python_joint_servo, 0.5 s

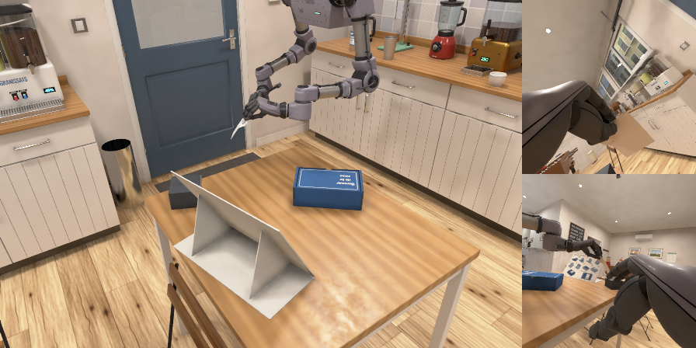R joints -33 13 109 106 -46 -75, 269 -95 149, 24 74 -62, 74 28 62, 85, tips 15 -3 124, 25 97 125, 5 98 125, -15 98 122, -38 96 106. L joints -14 8 109 92 -32 -83, 476 129 236, 67 -46 -58, -48 33 -82, 0, tips 15 -40 123, 21 -51 125, 5 -52 125, -11 -46 121, -28 -48 110. Torso joints 643. Base. Camera 1122 1402 810, -41 -75 -51, -87 50 -4
right.servo_j([-0.582, 0.218, 1.895, 1.842, -0.799, -1.311])
right.gripper.move(0.085)
right.move_thumb(0.015, -0.003, 0.124)
right.move_index(0.025, 0.097, 0.125)
right.move_middle(0.005, 0.098, 0.125)
right.move_ring(-0.015, 0.098, 0.122)
right.move_little(-0.038, 0.096, 0.106)
left.servo_j([-0.242, 0.135, 1.909, 1.607, -0.560, -1.440])
left.gripper.move(0.000)
left.move_thumb(0.015, -0.040, 0.123)
left.move_index(0.021, -0.051, 0.125)
left.move_middle(0.005, -0.052, 0.125)
left.move_ring(-0.011, -0.046, 0.121)
left.move_little(-0.028, -0.048, 0.110)
torso.move(0.643)
base.move(0.000, 0.000, 0.000)

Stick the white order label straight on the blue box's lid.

right.servo_j([-0.581, 0.217, 1.896, 1.839, -0.799, -1.310])
right.move_index(0.025, 0.096, 0.125)
right.move_ring(-0.016, 0.098, 0.122)
left.servo_j([-0.243, 0.102, 2.076, 0.825, -0.310, -0.700])
left.move_thumb(0.016, -0.048, 0.121)
left.move_index(0.020, -0.046, 0.123)
left.move_middle(0.005, -0.048, 0.123)
